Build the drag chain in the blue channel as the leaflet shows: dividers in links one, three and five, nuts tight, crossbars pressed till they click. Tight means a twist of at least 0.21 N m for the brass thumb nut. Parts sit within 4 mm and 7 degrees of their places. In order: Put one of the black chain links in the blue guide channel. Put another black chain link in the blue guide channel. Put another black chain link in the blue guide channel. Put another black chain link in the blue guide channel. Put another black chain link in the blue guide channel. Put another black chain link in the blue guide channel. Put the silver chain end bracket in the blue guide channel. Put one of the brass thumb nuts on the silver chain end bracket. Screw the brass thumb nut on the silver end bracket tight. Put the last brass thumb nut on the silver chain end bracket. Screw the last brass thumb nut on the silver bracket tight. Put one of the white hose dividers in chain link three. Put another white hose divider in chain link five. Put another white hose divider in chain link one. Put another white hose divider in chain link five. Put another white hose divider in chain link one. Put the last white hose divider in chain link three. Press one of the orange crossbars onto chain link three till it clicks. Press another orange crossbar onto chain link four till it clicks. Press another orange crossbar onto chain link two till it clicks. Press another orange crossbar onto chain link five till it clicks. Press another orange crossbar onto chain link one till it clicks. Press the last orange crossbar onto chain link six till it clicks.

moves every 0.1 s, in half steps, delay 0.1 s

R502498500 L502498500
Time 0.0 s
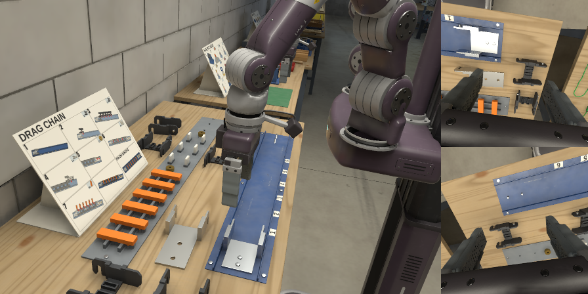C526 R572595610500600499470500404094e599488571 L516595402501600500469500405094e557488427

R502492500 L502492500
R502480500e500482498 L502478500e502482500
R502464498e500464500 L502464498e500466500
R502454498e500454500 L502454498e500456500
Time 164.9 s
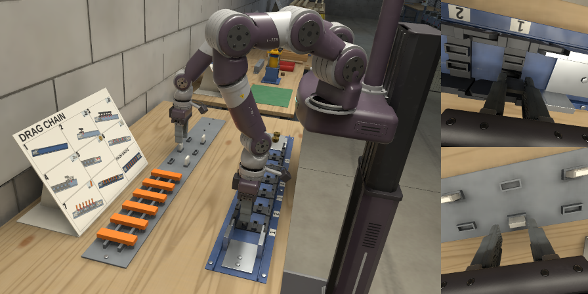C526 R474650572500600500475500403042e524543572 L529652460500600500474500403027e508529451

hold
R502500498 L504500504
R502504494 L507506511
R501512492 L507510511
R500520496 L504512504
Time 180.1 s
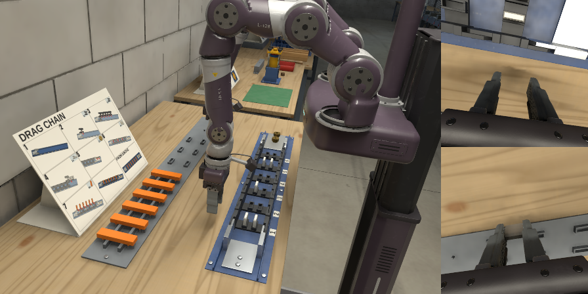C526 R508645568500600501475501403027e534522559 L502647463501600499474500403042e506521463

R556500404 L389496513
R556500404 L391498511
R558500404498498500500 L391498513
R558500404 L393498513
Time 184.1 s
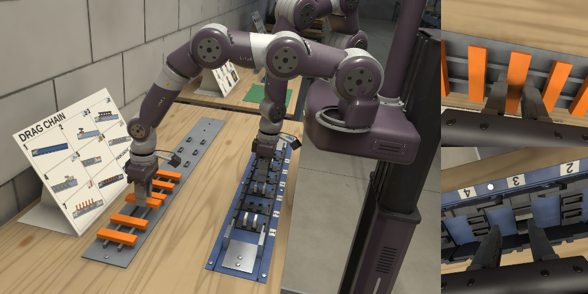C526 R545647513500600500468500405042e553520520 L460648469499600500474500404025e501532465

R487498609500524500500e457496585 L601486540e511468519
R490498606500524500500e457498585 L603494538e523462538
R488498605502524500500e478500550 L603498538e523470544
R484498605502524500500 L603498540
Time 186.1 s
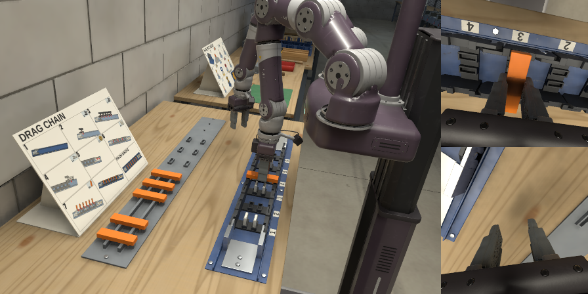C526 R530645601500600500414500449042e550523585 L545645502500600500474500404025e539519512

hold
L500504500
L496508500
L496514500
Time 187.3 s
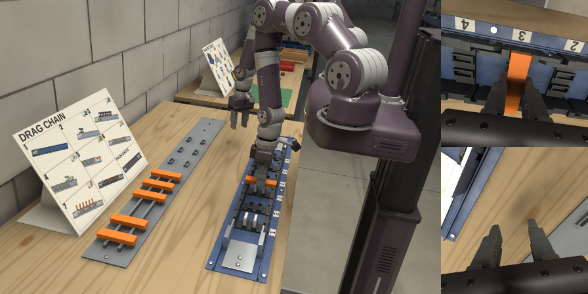C526 R530645601500600500414500449042e550523585 L544651503500600500473500404026e537525513

L500496498500498500500
L502494498
hold
hold
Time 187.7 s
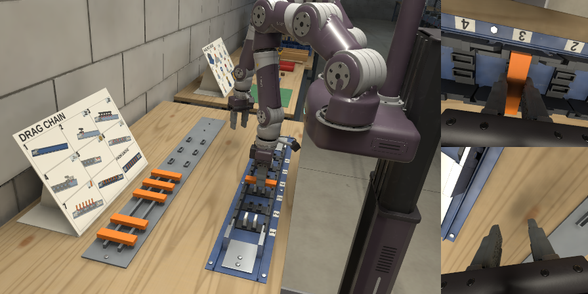C526 R530645601500600500414500449042e550523585 L544651503500600500474500403025e538525513

hold
L500496498500500500517
hold
hold
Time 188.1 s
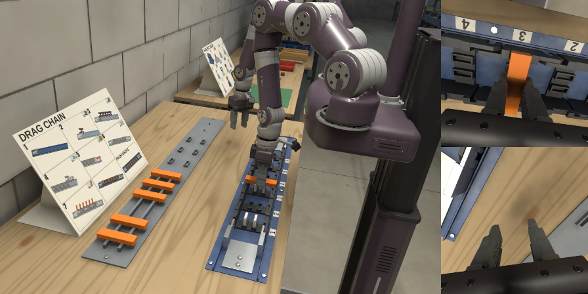C526 R530645601500600500414500449042e550523585 L544650503500600500474500403042e538525513

L502500496
L502496496
L502478498
L496462498
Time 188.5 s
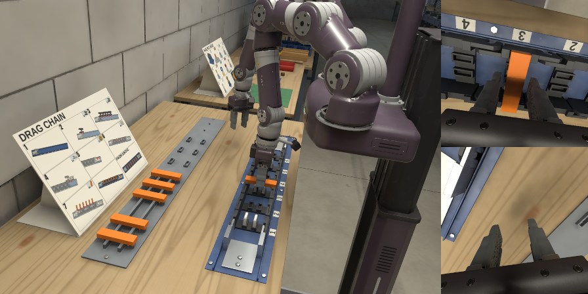C526 R530645601500600500414500449042e550523585 L544649503500600500474500403042e538523513

L469464491
L437476483
L411486479
L398494474
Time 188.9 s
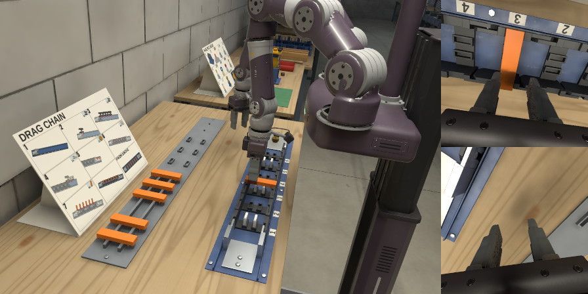C526 R530645601500600500414500449042e550523585 L533643500500600500474500403042e529516504

L394498473
L396498474
L396498476
L394498475
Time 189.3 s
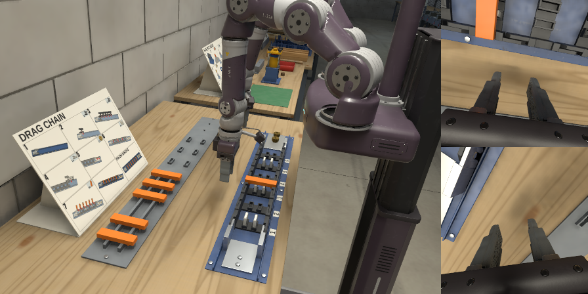C526 R530645601500600500414500449042e550523585 L510643495500600500474500403042e517516491

L394500475
L392500473
L390498473
L392498473
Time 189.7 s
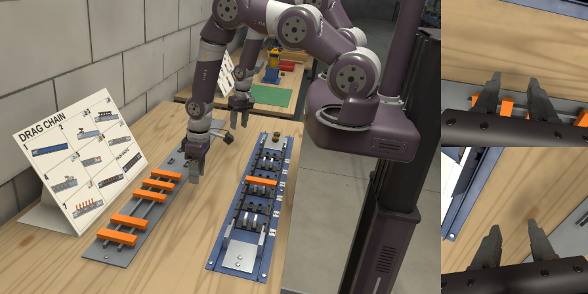C526 R530645601500600500414500449042e550523585 L487643490501600500474500403042e509520481

L394500473500502502500
L396504476
L407512479
L425520482
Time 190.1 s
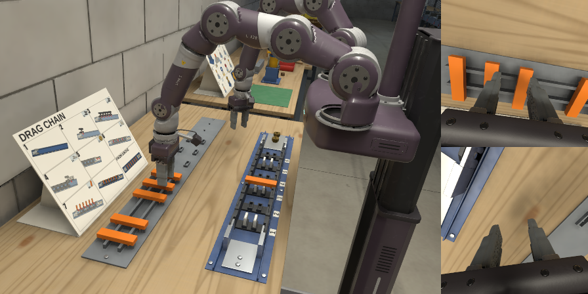C526 R530645601500600500414500449042e550523585 L465644485501600500473500404042e503530474

L455526488
L478524494
L494514498
hold
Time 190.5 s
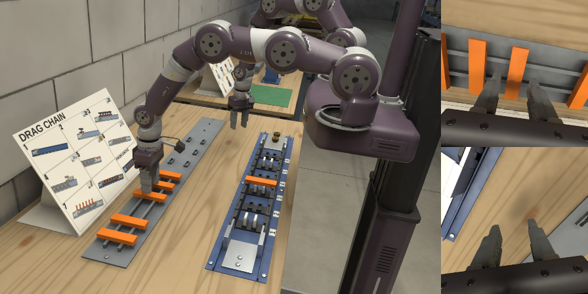C526 R530645601500600500414500449042e550523585 L459649483500600500474500404042e502538473

hold
hold
L502514498
L502528496
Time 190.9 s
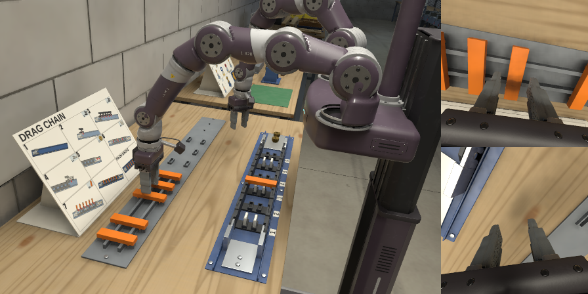C526 R530645601500600500414500449042e550523585 L459650484500600500474500404042e501539473

L502534496
L502530498
L502518498
L502506498
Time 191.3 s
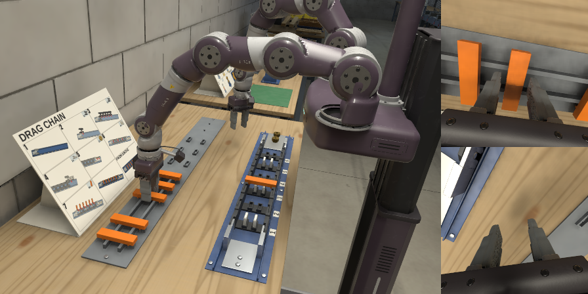C526 R530645601500600500414500449042e550523585 L459657483500600500474500404042e501545473

hold
hold
L502496498500500500460
L502498498500500500460
L502498498500500500472
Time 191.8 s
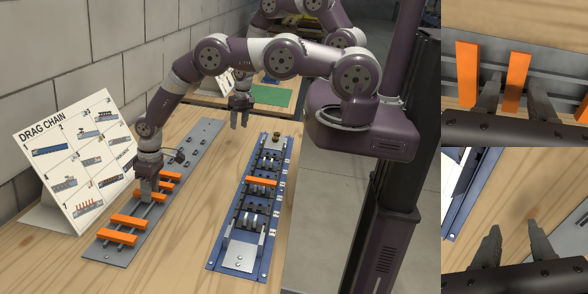C526 R530645601500600500414500449042e550523585 L459657483500600500474500404025e501545473

hold
L502496500
L500488500
L504476500
L516456503
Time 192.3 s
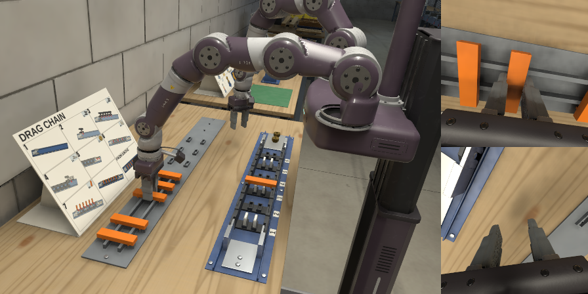C526 R530645601500600500414500449042e550523585 L459655483500600500474500404025e501542473

L533442513
L562448525
L587464537
L601482544
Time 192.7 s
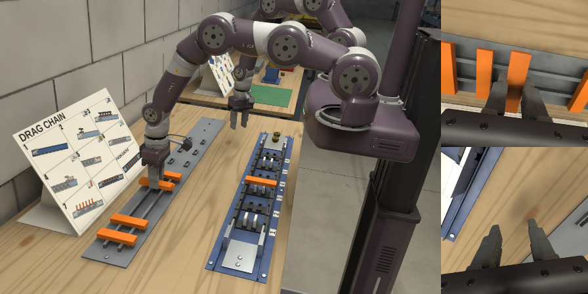C526 R530645601500600500414500449042e550523585 L468645487499600500474499404025e505528477

L607492547
L607498545
L607500545
L609500545
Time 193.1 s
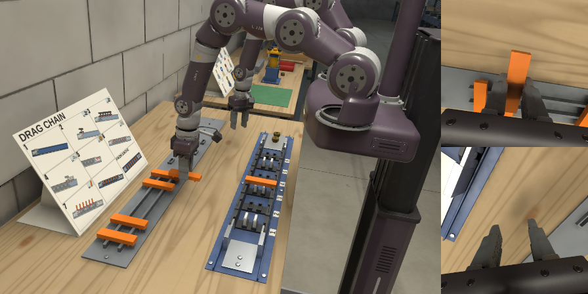C526 R530645601500600500414500449042e550523585 L490644497499600499474499404025e513521488

L609500545
L607500547
L607500545
L609500545
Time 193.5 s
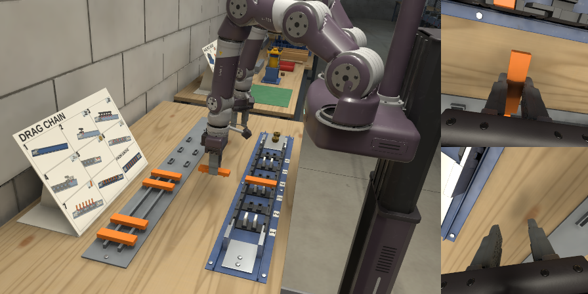C526 R530645601500600500414500449042e550523585 L512644507500600500474500404025e524518500

L609498545
L607498545
L603500546
L595500544
